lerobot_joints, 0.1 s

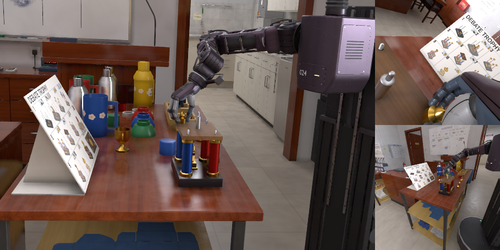R joints 74 64 -91 130 38 -71 77, 451 -192 929, 1 0 -100, 100 -3 1, 21, tips 12 21 105, 20 54 105, 5 55 105, -8 34 48, -18 34 43. Torso joints 683. Base. Camera 1051 1065 1245, -43 -87 -23, -90 43 5
{"j1.pos": 73.5, "j2.pos": 63.8, "j3.pos": -90.9, "j4.pos": 129.6, "j5.pos": 37.7, "j6.pos": -71.2, "j7.pos": 77.2, "grip.pos": 26, "thumb_x.pos": 12.3, "thumb_y.pos": 21.0, "thumb_z.pos": 104.6, "index_x.pos": 20.2, "index_y.pos": 53.8, "index_z.pos": 105.0, "middle_x.pos": 5.2, "middle_y.pos": 55.0, "middle_z.pos": 104.7, "ring_x.pos": -8.2, "ring_y.pos": 34.2, "ring_z.pos": 47.7, "little_x.pos": -18.2, "little_y.pos": 34.5, "little_z.pos": 43.3, "t1.pos": 683.0, "forward.pos": 0.0, "left.pos": 0.0, "turn_left.pos": 0.0}

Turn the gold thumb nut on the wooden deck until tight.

{"j1.pos": 78.0, "j2.pos": 68.5, "j3.pos": -95.2, "j4.pos": 125.4, "j5.pos": 48.8, "j6.pos": -52.2, "j7.pos": 49.6, "grip.pos": 35, "thumb_x.pos": 12.4, "thumb_y.pos": 18.3, "thumb_z.pos": 104.5, "index_x.pos": 20.3, "index_y.pos": 59.4, "index_z.pos": 105.0, "middle_x.pos": 5.2, "middle_y.pos": 59.5, "middle_z.pos": 104.7, "ring_x.pos": -8.3, "ring_y.pos": 33.8, "ring_z.pos": 48.1, "little_x.pos": -17.9, "little_y.pos": 34.5, "little_z.pos": 43.2, "t1.pos": 682.3, "forward.pos": 0.0, "left.pos": -0.1, "turn_left.pos": 0.0}
